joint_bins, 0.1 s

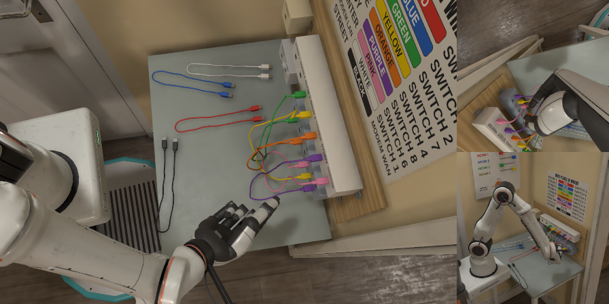R joints 46 19 132 66 55 21, 561 -182 214, 87 48 -6, -4 -7 -100, 8, tips 21 45 176, 22 87 178, 9 62 105, -14 57 94, -30 55 84. Torso joints 556. Camera 451 -270 920, 7 32 -95, 97 -24 -1

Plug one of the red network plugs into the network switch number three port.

119 111 137 135 115 128 15 128 128 128 128 128 128 128 128 128 128 128 128 128 128 128 128
